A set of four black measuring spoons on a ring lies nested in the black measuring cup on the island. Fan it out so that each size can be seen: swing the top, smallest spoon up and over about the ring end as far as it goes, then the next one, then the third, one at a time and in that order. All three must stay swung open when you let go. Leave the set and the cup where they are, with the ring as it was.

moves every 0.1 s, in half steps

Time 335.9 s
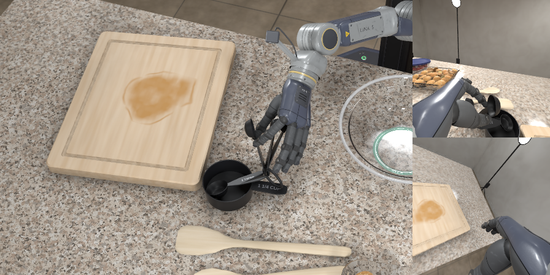C553 R452731584500600500407500464096t515488623i521606624m504606625r487607622l472604602e480713665 L494782458433569471484524596054t517472627i523443626m504361614r485366608l465382591e587785536

L503498503501500502500t502500500
L503496503503500503500t502498500
L502496501504502505500t501497500
L504496501502502506500
L505498503502502506500
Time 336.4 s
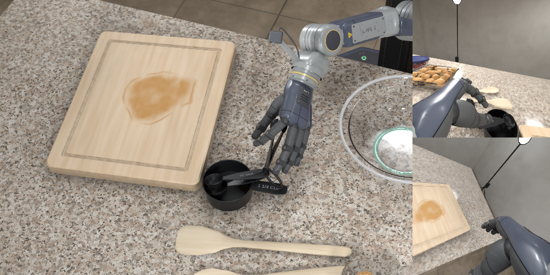C553 R452731584500600500407500464096t515488623i521606624m504606625r487607622l472604602e480713665 L494782458431567473484522596053t518471628i523444626m504361614r485366608l465382591e587785536

L505498503502502506500t500501500
L505498503502502506500t500501500
L505498503500502506500
L504498501500502506500
L504498501502502506500t500499500
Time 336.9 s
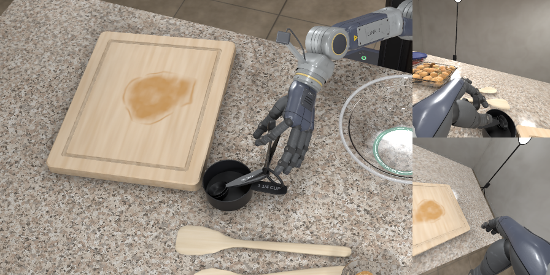C553 R452731584500600500407500464096t515488623i521606624m504606625r487607622l472604602e480713665 L495782458427564475485520597054t518471628i523444626m504361614r485366608l465382591e589786538

L505498503502502506500
L505498503499502504500
Lt500501500
L503498503501500502500t500501500
hold
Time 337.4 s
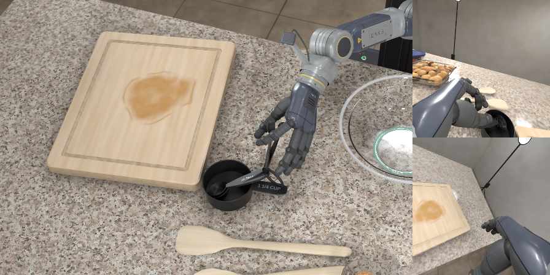C553 R452731584500600500407500464096t515488623i521606624m504606625r487607622l472604602e480713665 L495782458424561477485519597053t518471628i523444626m504361614r485366608l465382591e590787539

hold
Lt500502500i500498500
Lt502501500
Lt502501500
Lt501501500i500498500
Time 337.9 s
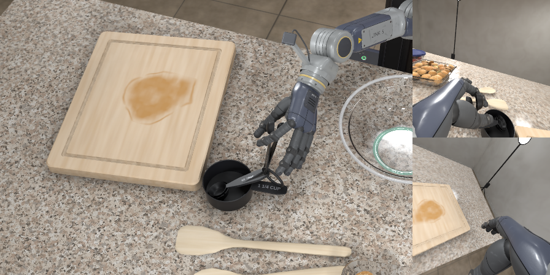C553 R452731584500600500407500464096t515488623i521606624m504606625r487607622l472604602e480714665 L496782458424561477485519597056t520473628i523442626m504361614r485366608l465382591e590787539

hold
hold
Lt500501500i499498500
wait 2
L498494501t500504499i498496500
L496488499i499496500
L492482502499500498500t500503499i499496500
